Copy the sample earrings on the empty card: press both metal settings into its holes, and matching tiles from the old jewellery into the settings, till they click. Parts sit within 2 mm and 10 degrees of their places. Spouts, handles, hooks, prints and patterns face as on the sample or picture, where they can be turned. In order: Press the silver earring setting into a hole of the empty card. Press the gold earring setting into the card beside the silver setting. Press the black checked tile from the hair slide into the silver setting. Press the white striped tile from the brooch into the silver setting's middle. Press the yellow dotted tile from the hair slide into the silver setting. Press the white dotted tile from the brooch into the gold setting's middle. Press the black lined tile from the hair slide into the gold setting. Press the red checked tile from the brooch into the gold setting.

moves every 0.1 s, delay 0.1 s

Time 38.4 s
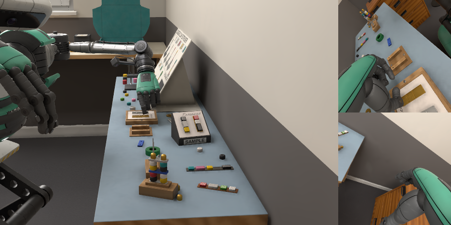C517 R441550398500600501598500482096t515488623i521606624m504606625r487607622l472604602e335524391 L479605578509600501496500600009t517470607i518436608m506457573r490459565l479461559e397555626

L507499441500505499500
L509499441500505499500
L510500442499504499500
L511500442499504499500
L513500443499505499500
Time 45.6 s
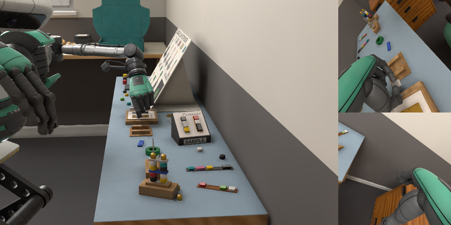C517 R441550398500600501598500482096t515488623i521606624m504606625r487607622l472604602e336524391 L475606578514599501490500599003t518467607i518442608m506456563r490458556l478459551e391556626

L499501552
L500503540
L500505527
L500505514
hold
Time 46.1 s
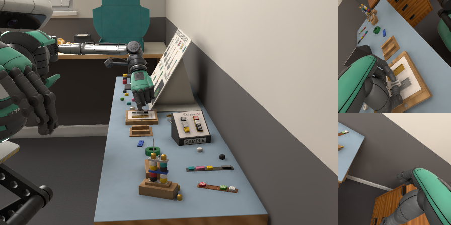C517 R441550398500600501598500482096t515488623i521606624m504606625r487607622l472604602e336524391 L474607598514599501490500599003t518467607i518442608m506456563r490458556l478459551e386556625

hold
hold
L500500500500503501500
L500500499500505503500
L500501499500507504500
L500501499500507504500
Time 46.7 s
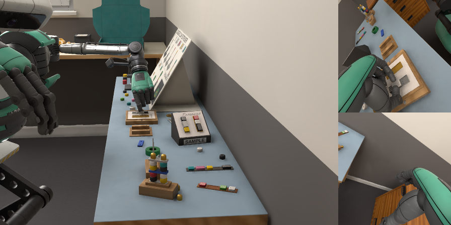C517 R441550398500600501598500482096t515488623i521606624m504606625r487607622l472604602e336524391 L474608599512599501493500600003t518467607i518442608m506456563r490458556l478459551e388556625

L500501500
L500501500
L500503500
L500504500
L500504500
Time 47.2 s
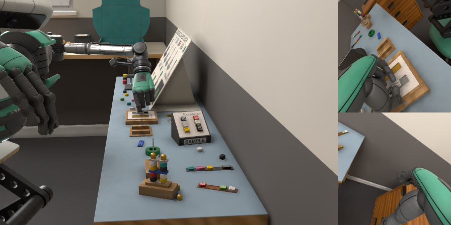C517 R441550398500600501598500482096t515488623i521606624m504606625r487607622l472604602e336524391 L474608598508600500499500600003t518467607i518442608m506456563r490458556l478459551e391556626

hold
hold
L499503500t500491496i502510494m500499500r500499499l500499499
L499505500
L500508500t500491495
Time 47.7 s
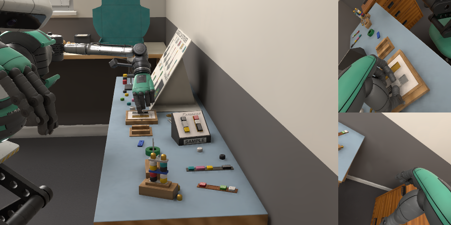C517 R441550398500600501598500482096t515488623i521606624m504606625r487607622l472604602e336524391 L474609598509600501499500600003t518467607i518442608m506455563r490457556l478458551e391556626

L500509500
L499509500e501504500
hold
hold
hold
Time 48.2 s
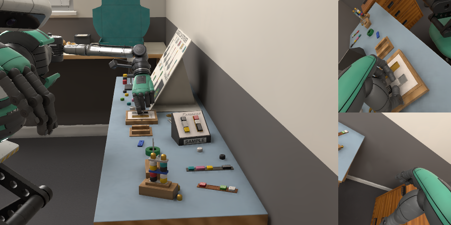C517 R441550398500600501598500482096t515488623i521606624m504606625r487607622l472604602e336524391 L474610598509600501499500600004t518467606i518442607m506455563r490457556l478458551e391556626

L500510501
L500512501t501487494i502513494
hold
Lt501486494i501514494
hold
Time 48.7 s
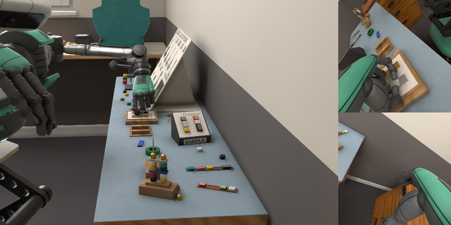C517 R440550398500600501598500482096t515488623i521606624m504606625r487607622l472604602e335524391 L474610598509600500499500600002t517466605i525444606m506455563r490457556l478458551e392556626

Lt503488495i497511496
hold
L501512501t504486494i498513495
L500514501i494512495
L500515502
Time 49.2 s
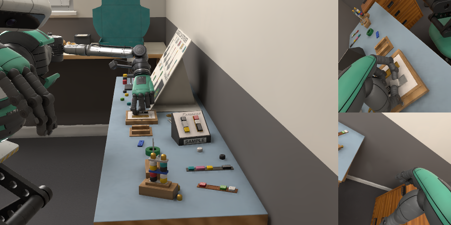C517 R440550398500600501598500482096t515488623i521606624m504606625r487607622l472604602e336524391 L474610598508600501499499600001t515465605i523443605m506455563r490457556l478458551e391556626

Lt505488494i500513495
Lt504490496i498511497r499500501l501500501
hold
L501516501500500501500t504494498i501509498m500501502r500501502l501501502
L500514502t503497500i501508498m500501503r500501502
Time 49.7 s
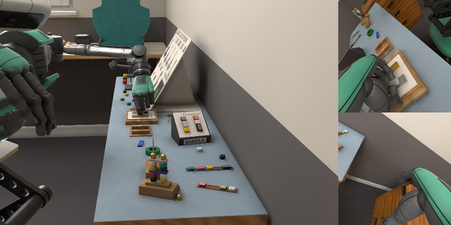C517 R440550398500600501598500482096t515488623i521606624m504606625r487607622l472604602e336524391 L474611598509600500500500600002t516465604i518441607m506455563r490457557l478458551e392556626

L500507502t502498501i501506499m500501504r500501503l500501502
L500500501m500501504r500501503l500501503
L500498501r500501503
Lt501499500i501505498
Lt500499499i500501499m500500499r500500499l500500499
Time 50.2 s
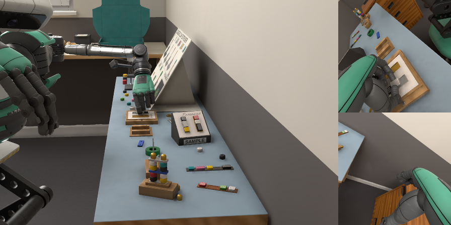C517 R441550398500600501598500482096t515488623i521606624m504606625r487607622l472604602e336524391 L474610598508600500500500600002t517466606i518442608m506457568r490459561l478460555e391556626

Lt499499498i500498500
Lt499501498i499497500
Lt499502500i499497500l500499499
Lt500503500i500497499
Li500497500m500500501r500500501l501500501
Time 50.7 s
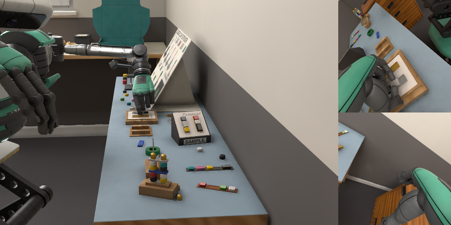C517 R441550398500600501598500482096t515488623i521606624m504606625r487607622l472604602e335524391 L474610598508600500499500600005t516467604i518439608m506457567r490459559l478459554e391556626

Lt501502501m500500504r500500502l501502503
Lm500500505r500500503l501501503
Lm500500505r500499503l500500503
Lt501501501r500500503l500500503
Lm500500502l500500502
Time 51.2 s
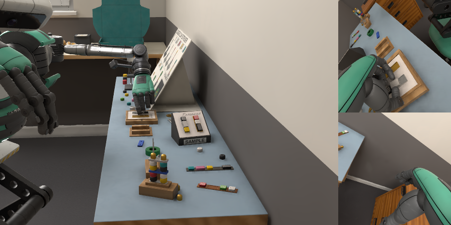C517 R441550398500600501598500482096t515488623i521606624m504606625r487607622l472604602e335524391 L474610598508600500499500600008t517469606i518436608m506457572r490459563l478460557e391556626

Lr500500502
Lr500501501l501500501
L500497501500500502500r500501501
L501493501500500507500r500501501
L501491501500500508500t500495500i500505500l500501501
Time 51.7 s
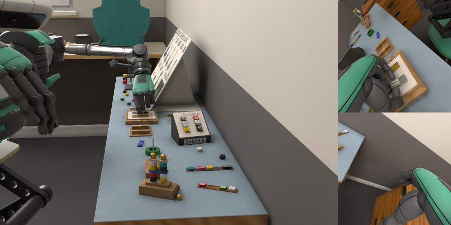C517 R441550398500600501598500482096t515488623i521606624m504606625r487607622l472604602e335524391 L474609599506600500499500600009t518470606i518436608m506457574r490460565l479460559e392556626

L501495500500500505500
L500498500i501505500
Li501505500
Lt500499500i501505500
Lt500499500i500505500
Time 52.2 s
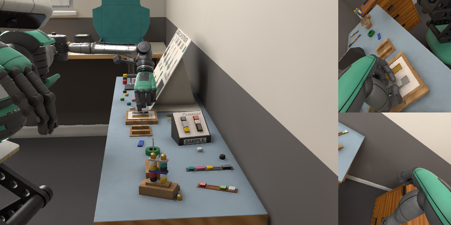C517 R441550398500600501598500482096t515488623i521606624m504606625r487607622l472604602e336524391 L474607599500600500500500600000t518465606i519443608m506457574r490460566l479461560e395556626

Lt500498500i500505499
Lt500497500i500504499
Lt500497500
Lt500497500i500502500
L500501500t500496500
L500503500t500496500i500501500
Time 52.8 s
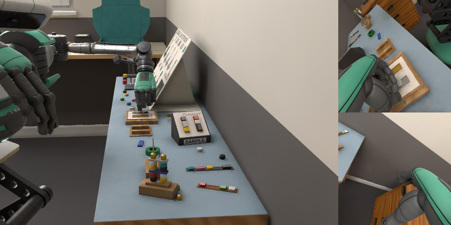C517 R441550398500600501598500482096t515488623i521606624m504606625r487607622l472604602e335524391 L474607599500600500499500600000t518462607i519448608m507457574r490460566l479461560e395556626

L500504500t500499499i500502499
L500503500t500498498i501503498m500500498r500500498l500499498
L500503500m500500497r500500497l501500497
L500504501m500500497l501500497
L499506501m500500497r500500497l500500497
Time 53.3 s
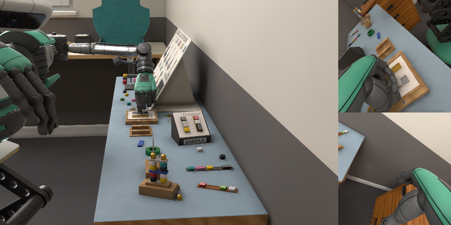C517 R441550398500600501598500482096t515488623i521606624m504606625r487607622l472604602e335524391 L474609599500600500499500600000t517460606i520449607m507457572r490460564l479461558e395555626

L499508501r500499498l500499498
L499510501m500499498r500499498
L499512502t501492497i501507498
L499513502t502487494i502511495m500500498r500499498l500499499
Lt502484492i502513493m500500497r500499497l500499498
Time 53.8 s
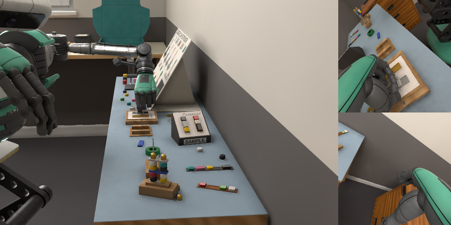C517 R441550398500600501598500482096t515488623i521606624m504606625r487607622l472604602e336524391 L474609598501600500499500600000t517461605i520450605m507456569r490459561l479460555e396555626

hold
Lm500500497r500499497l500499498
Lm500500497l500499498
hold
L499514503m500499498r499499498l500500498
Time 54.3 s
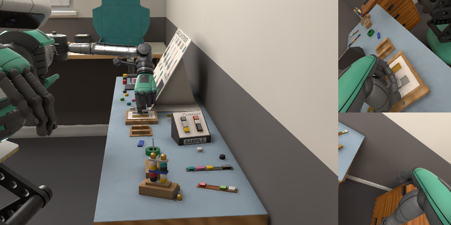C517 R440550398500600501598500482096t515488623i521606624m504606625r487607622l472604602e336524391 L474609598501600500499500600000t518460604i520450605m507456565r490458557l478458553e396555626

L499516502
hold
L499516503
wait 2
L499518503
L499520503
hold
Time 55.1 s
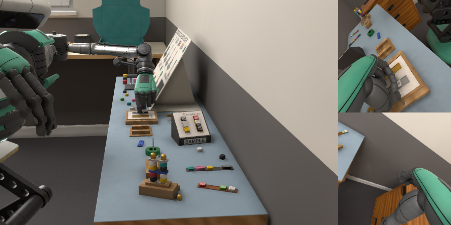C517 R440550397500600501598500482096t515488623i521606624m504606625r487607622l472604602e336524391 L474609598501600499499501600000t518460604i520450605m507455563r490457556l478458551e396555626

Li502513494
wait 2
L499515503
L499509503
L499503503
L499497502
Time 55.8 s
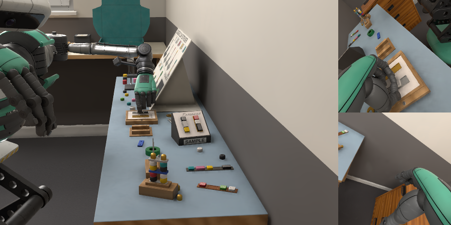C517 R440550398500600501598500482096t515488623i521606624m504606625r487607622l472604602e336524391 L474609598500600500499500600000t518460604i520449605m507455563r490457556l478458551e396555626

L499497502
Li503513491
hold
hold
hold
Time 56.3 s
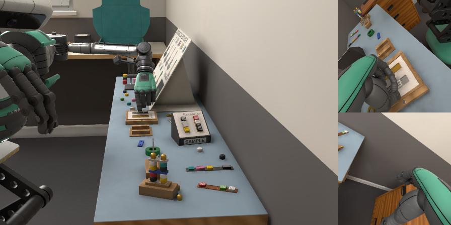C517 R441550398500600501598500482096t515488623i521606624m504606625r487607622l472604602e335524391 L474608599500600500499500600000t517459606i519450607m507455563r490457556l478458551e395555626

L500500500
R500500500
L500498500500498500500t502488493i502510493m500500501r500500501l500500501
L500497501500496500500t501500497i500498498m500500502r500501503l500501503
R500500500 L500496501500494500500t500510500i499487500m500501506r500501506l501502507
L499496501500494500500t500513501i498485501m500502509r500502506l501502504
L499497501500495500500m500501505
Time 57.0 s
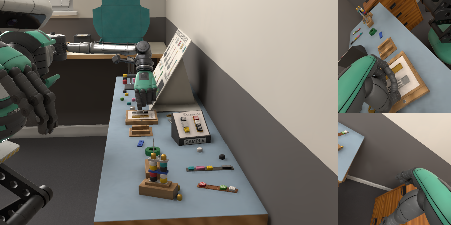C517 R441550398500600501598500482096t515488623i521606624m504606625r487607622l472604602e336524391 L474607599500600500495500600000t518461605i519447606m507455565r490458559l478460554e394555626

Lt500505501m499500506r500500502l500500502
Lr500500502
Lr500500502
Li500501500m500500501r500500502l501500502
L500501500t500497500i500503500r500501502
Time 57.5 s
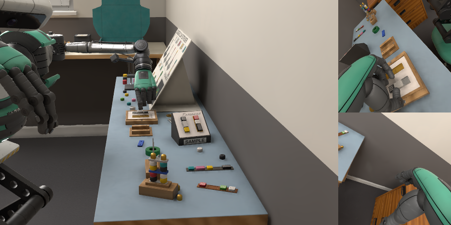C517 R441550398500600501598500482096t515488623i521606624m504606625r487607622l472604602e336524391 L474606599500600500490500600011t517471607i518434608m506457574r490459564l478460558e392555626

L500502501502500500500t500495500i500504500
L500503503504500501500i500504500
L500503503505500501500i501505500
L501502503504500501500i501505500
L501500502503500500500t500499500i501505500
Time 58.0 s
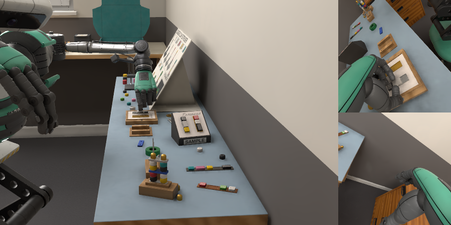C517 R441550398500600501598500482096t515488623i521606624m504606625r487607622l472604602e336524391 L474607601499600505490495599004t518466607i518439608m506457574r490460566l479461559e393555626

L500500501t500498500i500505500
L499501500t500497500i500505500
L500503499t500497500i500505500
L500503499t500497500
L500503500t500497499
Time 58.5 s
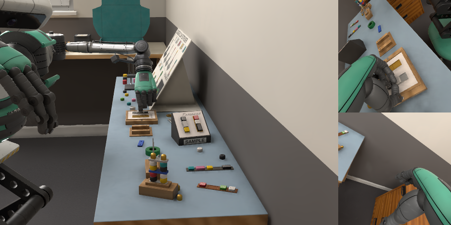C517 R441550398500600501598500482096t515488623i521606624m504606625r487607622l472604602e336524391 L474608601499600507490493599000t518463607i519446609m506457574r490460566l479461559e393555626

L500503500t500497499
L500504501t500496500
L500506501t500496500
L500508501t500501500
L500509501t500499498i500502499m500500499r500500499l500500499
